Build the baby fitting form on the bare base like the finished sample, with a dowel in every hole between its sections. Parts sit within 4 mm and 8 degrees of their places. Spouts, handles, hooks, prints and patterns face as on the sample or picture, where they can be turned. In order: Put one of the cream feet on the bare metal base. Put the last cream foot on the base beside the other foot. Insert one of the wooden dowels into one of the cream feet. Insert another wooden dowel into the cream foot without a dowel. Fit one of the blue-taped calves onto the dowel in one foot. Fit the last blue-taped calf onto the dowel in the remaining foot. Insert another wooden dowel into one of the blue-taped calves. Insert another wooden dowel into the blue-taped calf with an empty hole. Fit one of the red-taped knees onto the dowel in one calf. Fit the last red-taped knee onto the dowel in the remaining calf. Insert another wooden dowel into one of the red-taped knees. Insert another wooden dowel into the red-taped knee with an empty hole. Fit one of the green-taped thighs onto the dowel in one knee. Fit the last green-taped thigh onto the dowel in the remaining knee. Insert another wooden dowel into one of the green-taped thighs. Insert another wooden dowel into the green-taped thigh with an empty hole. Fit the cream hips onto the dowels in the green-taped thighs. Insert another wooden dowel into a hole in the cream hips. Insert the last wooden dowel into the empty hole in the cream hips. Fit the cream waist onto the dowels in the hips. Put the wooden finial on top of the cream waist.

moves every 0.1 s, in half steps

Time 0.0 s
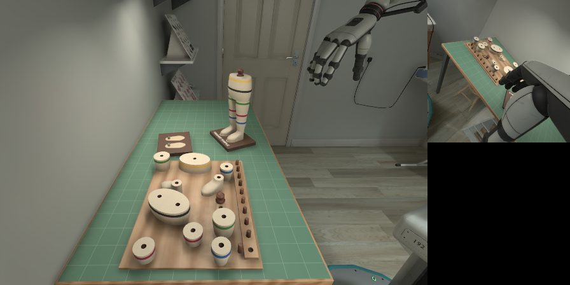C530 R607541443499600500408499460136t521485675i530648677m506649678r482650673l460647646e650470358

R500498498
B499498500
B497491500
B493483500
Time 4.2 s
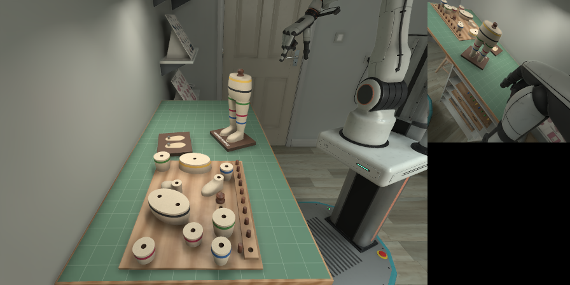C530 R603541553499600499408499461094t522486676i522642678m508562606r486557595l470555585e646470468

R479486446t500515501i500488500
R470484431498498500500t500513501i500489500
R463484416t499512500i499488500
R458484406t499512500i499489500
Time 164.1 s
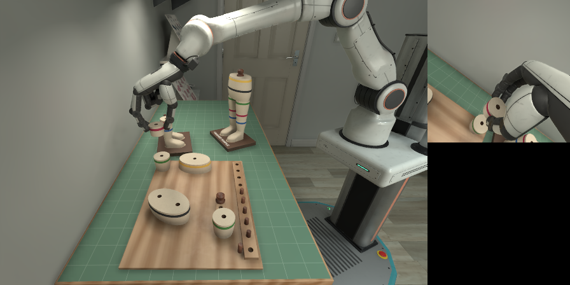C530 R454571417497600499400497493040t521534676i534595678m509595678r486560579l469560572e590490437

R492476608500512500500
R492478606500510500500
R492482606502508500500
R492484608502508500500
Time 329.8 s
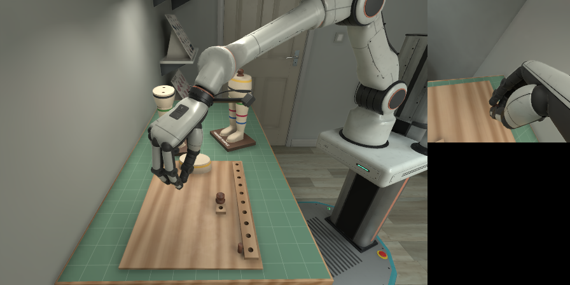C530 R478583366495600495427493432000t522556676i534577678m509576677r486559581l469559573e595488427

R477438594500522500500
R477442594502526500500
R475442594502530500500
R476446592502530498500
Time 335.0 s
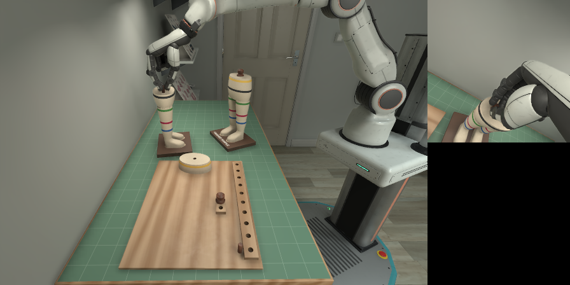C530 R455552455493600500400493505000t522556676i534578678m509577677r486560581l469558574e596484450

R502504500t500489501i501511500m500511501r500498507l501497510
R502498500i500508500m500509501
R504490500i499503500m500503500r500500503l501499506
R502482500i499500500r500499504
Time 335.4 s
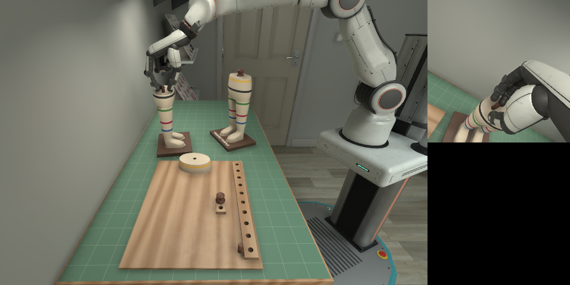C530 R455552455494600500400494505022t521545677i534589678m509589678r486558590l470555584e596484450

R502470498r500500503
R507466491r500500502
R516468479
R528488454
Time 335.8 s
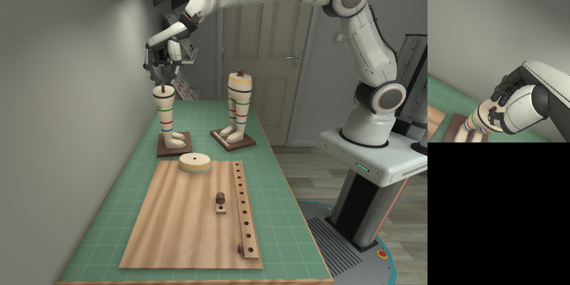C530 R456546453493600500400493505022t522545677i534588678m509588678r486557593l470555585e597483449

R541512429
R548530414
R550536410
R550540410
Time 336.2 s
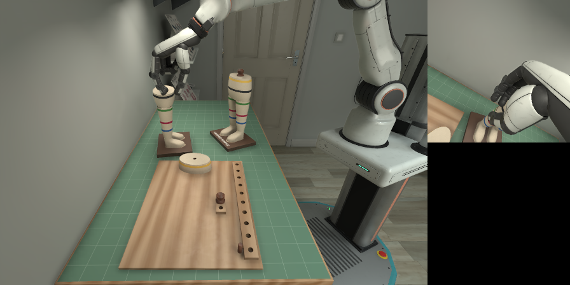C530 R465551435493600501400493505022t522545677i534588678m509588678r486557593l470555585e606478443

R550542410
R550544408
R550544408
R550542410
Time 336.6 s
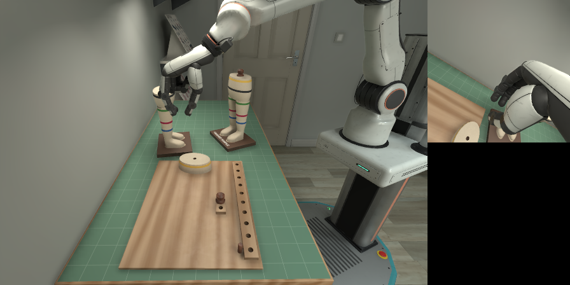C530 R476561415493600501400493505022t522545677i534588678m509588678r486557593l470555585e612475438

R550544412
R550544410498498498500
R550544412
R550544412
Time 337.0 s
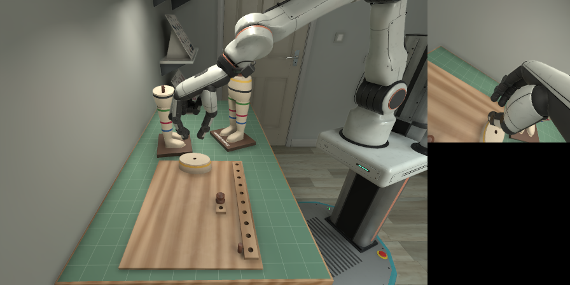C530 R486571395493600501400493504022t522545677i534588678m509588678r486557593l470555585e615475433

R552544410498500500500
R552544410
R550544410
R550546410
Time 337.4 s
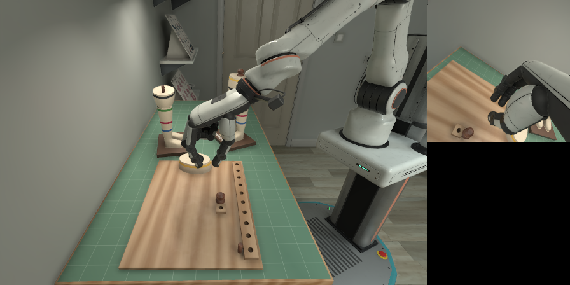C530 R497581375493600501400493505022t522545677i534588678m509588678r486557593l470555585e616476426

R550544410
R552542410
R550540410498498500500
R548538414
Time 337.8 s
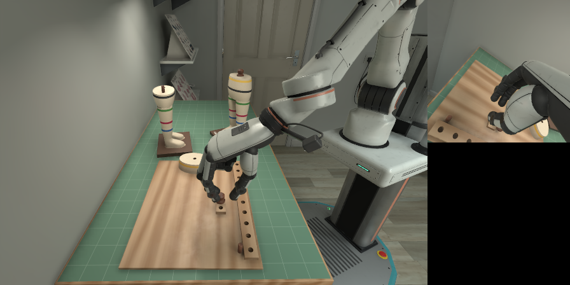C530 R508591354493600501400493505022t522545677i534588678m509588678r486557593l470555585e615479416

R545536422
R538528437
R526518456
R514508477
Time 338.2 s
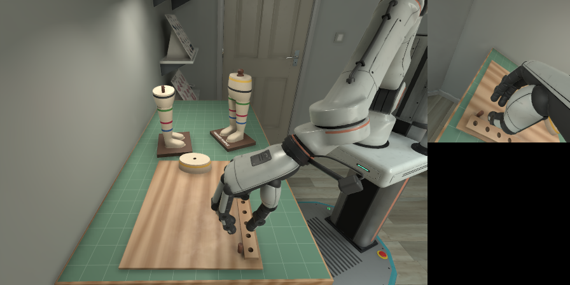C530 R515598340493600501400493504022t522545677i534588678m509588678r486557593l470555585e614483408

R505502494
hold
hold
hold
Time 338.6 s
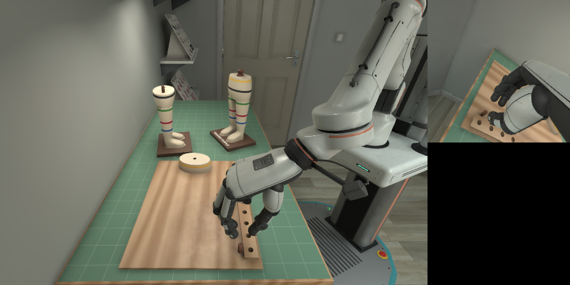C530 R516598338493600500400493504022t522545677i534588678m509588678r486557593l470555585e614484408

hold
hold
R499496506
hold
hold
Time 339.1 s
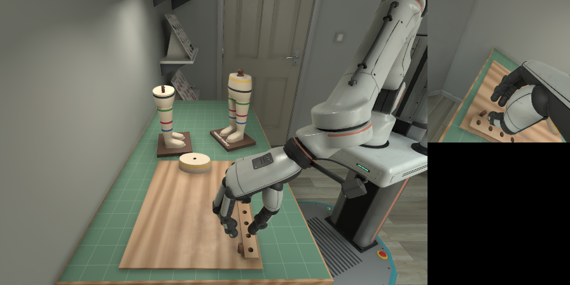C530 R516598339493600500400493504022t522545677i534588678m509588678r486557593l470555585e614483408

hold
R500510498t500501500
R500524496t500504499i500498500m500498499r500500499l500500499
R500540496t500502500m500498500r500500501
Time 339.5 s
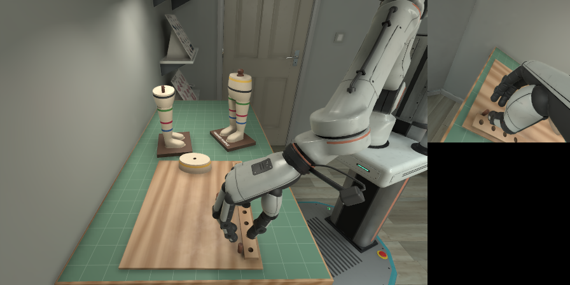C530 R515602338493600500400493504019t522547676i534587678m509587678r486557593l470555585e613485407

R500548498t500502500i500499500r500499500
R502544500t500505499i500498499m500497499r500500498l500500498
R502530500t500499500i500499500m500499500r499500500l500500501
R502512502r500500501
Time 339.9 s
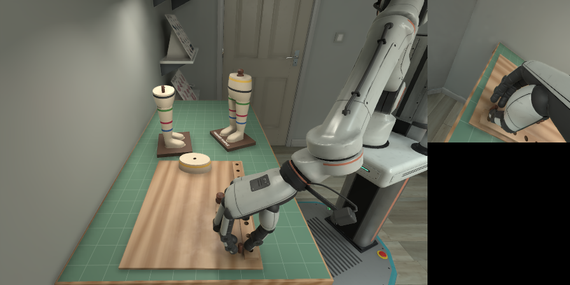C530 R516611337493600500400493504015t522549676i534585678m509585677r486557593l469555584e610488403

Ri500501501m500501501l501500501
hold
R500498502
Rt500502500i500496500m500497500
Rt500505500i500494500m500495500
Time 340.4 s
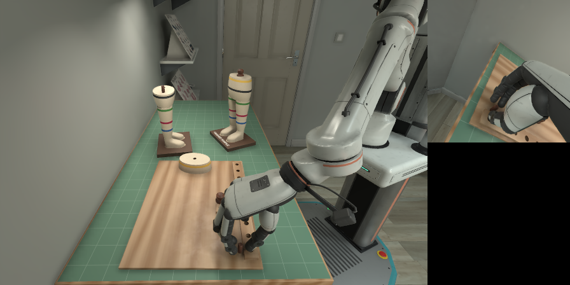C530 R515611337493600500400493504015t522547676i534584678m509584678r486557594l470555585e610488403

R502498504i500494500m500494500
Rt500504500i500494500m500494500
Rt500504500i500494500m500494500
Rt500504500i500493499m500494499
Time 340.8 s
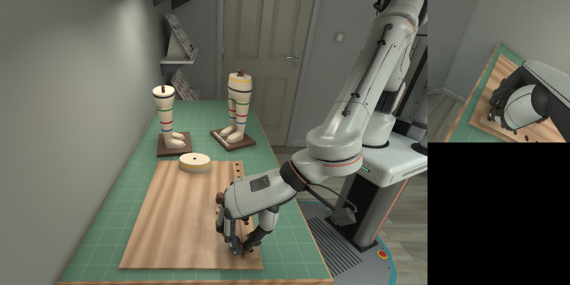C530 R516611338493600500400493504003t522552677i534577679m509577678r486557594l470555585e610488403

Rt500504500
Rt500503499i499498499m500499499r500500499
Rt500506497i499497498m500498498r500501497l500501497
Rt501509496i498496498m499496497r500500496l501500496
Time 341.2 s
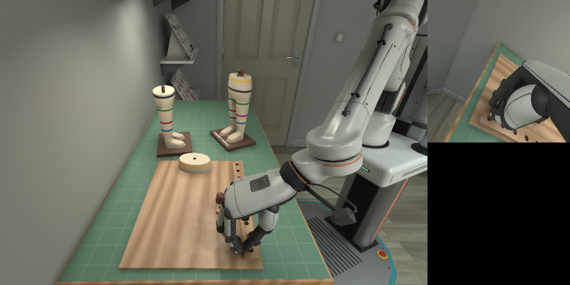C530 R516611338493600500400493504001t522553676i534575678m509576677r486557592l470556583e610488403

Ri499495498m499496498r500500496l501501496
Rr500500496l501501496
R500496502r500500496
R500480502r500501496l500501497
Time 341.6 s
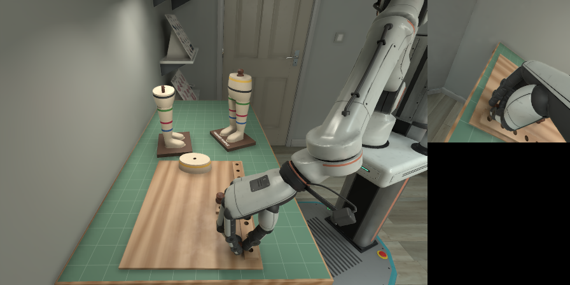C530 R515611338493600500400493504000t522555675i534575678m508574677r486557587l470557578e610488403

R499460506r500501496l500501497
R492438521
R482424541r499501496l500501497
R473418560
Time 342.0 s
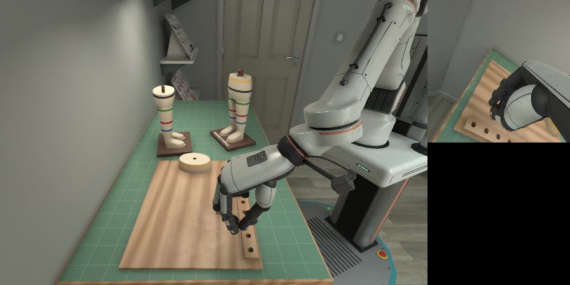C530 R513596343493600500400493504000t522555675i534575678m508574677r486558582l470558575e613483409

R467422571500500498500r499501497l500501497
R465428577
R463432581r500502498
R460434585
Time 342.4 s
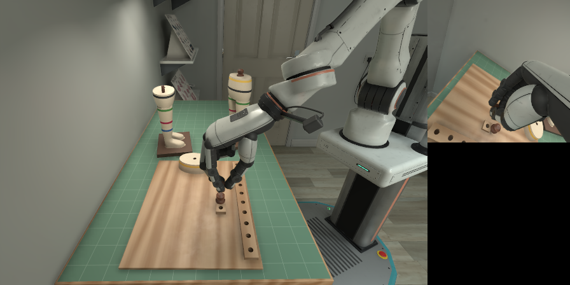C530 R505581360494600500400494504000t522555675i534575678m508574677r486560580l469559572e617477420

R460438585
R460438585
R460440587
R458442589
